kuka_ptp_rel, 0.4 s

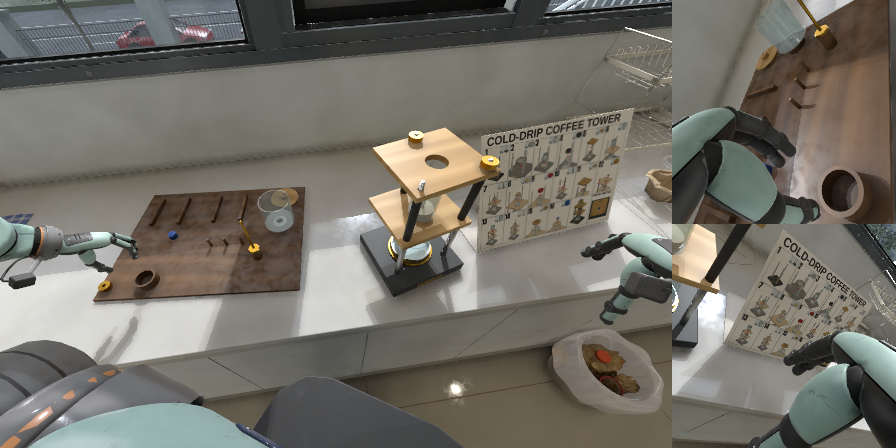R joints 64 84 -45 142 95 -99 106, 398 -225 1054, 0 0 -100, 100 0 0, 81, tips 13 -10 103, 18 89 104, 3 90 105. L joints -46 66 38 87 133 -68 -45, 218 629 890, 0 -1 -100, -94 34 -1, 40, tips 12 -13 105, 20 -65 105, 5 -66 105. Torso joints 262. Base. Head 22 45. Camera 120 32 1384, 58 27 -77, 37 -93 -4

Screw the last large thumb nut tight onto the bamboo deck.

R: PTP_REL {A1 0.24, A2 0.17, A3 0.13, A4 0.04, A5 0.35, A6 -0.05, A7 -0.01}
L: PTP_REL {A1 1.71, A2 -2.82, A3 -2.08, A4 -11.77, A5 -1.40, A6 5.27, A7 -0.89}
L: GRIP(40.0)
SET_torso({t1 -1.3})
